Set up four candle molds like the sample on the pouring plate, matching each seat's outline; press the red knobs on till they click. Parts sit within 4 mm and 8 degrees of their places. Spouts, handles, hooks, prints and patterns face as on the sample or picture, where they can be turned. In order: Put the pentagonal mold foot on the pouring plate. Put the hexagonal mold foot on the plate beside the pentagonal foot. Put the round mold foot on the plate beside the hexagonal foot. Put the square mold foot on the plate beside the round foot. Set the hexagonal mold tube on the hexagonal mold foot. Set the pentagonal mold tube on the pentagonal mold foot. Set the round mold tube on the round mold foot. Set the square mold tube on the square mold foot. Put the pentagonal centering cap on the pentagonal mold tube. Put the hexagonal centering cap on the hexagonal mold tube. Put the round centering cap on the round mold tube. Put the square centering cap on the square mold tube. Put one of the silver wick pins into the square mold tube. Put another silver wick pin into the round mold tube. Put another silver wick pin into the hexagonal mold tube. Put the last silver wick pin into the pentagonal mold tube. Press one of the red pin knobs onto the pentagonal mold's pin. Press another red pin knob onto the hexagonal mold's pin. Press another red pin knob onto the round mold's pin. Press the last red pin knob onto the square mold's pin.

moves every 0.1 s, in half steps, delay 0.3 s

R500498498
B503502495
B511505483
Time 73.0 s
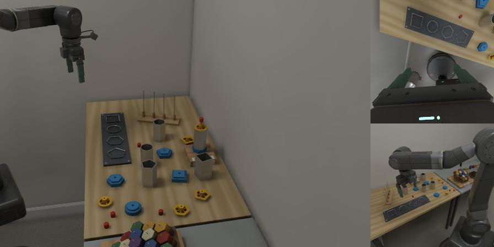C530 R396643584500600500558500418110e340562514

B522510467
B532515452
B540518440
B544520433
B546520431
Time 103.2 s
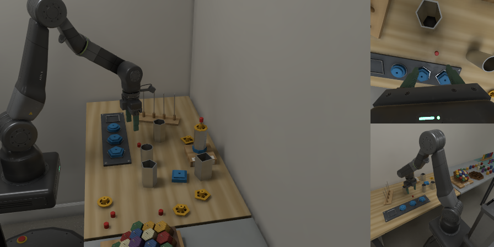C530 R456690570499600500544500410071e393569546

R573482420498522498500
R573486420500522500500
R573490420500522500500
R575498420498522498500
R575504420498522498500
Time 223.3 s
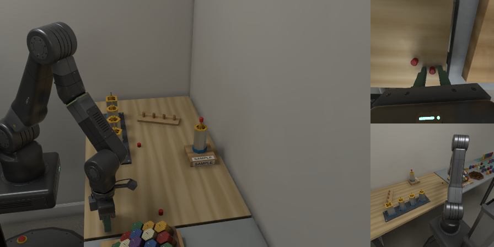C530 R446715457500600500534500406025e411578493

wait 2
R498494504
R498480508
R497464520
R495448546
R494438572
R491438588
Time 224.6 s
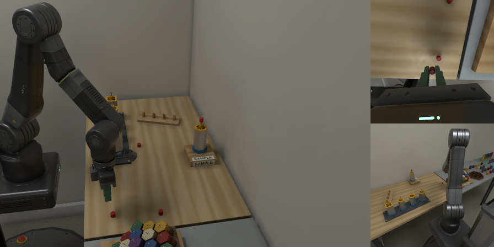C530 R444697479500600499533499406015e393566512

R492454602
R490454602
R490454602
R492454602
R492456604
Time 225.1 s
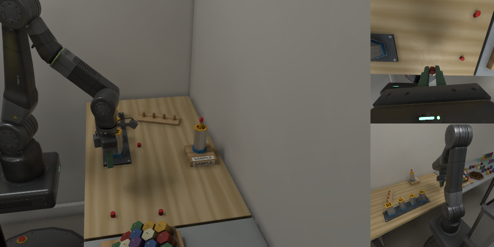C530 R442685506500600499534499406015e375561522

R492456604
R492458604
R492464600
R493472590
R496482574
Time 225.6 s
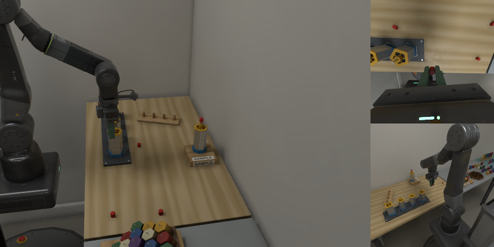C530 R439673533500600499534499406015e364560524

R497498552
R498510532
R499514514
R500510504
R500506500
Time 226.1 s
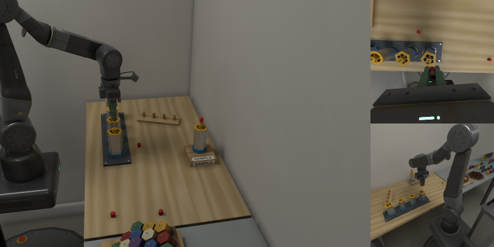C530 R437669552500600500534500406015e365560526

hold
hold
hold
hold
hold
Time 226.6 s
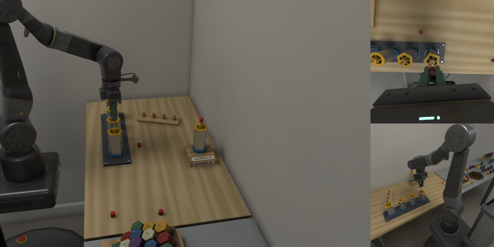C530 R437671554500600500534500406015e366560526

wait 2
R500504500
R500514500
R498524500
R498530500
R500530500
R500526500
R498522498
R498518498
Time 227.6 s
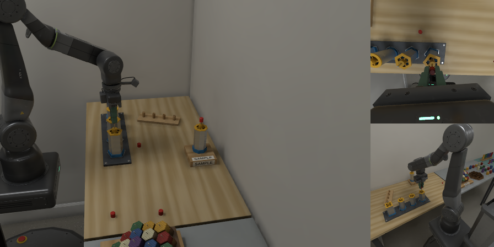C530 R437676554500600500534500406015e369561529

R498518498
R500518500
R500514500500500500510
R498504500
R498496498
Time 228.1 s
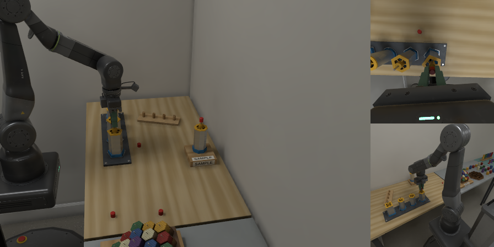C530 R437679554500600500534500406015e371561530

hold
hold
R500498500
hold
hold
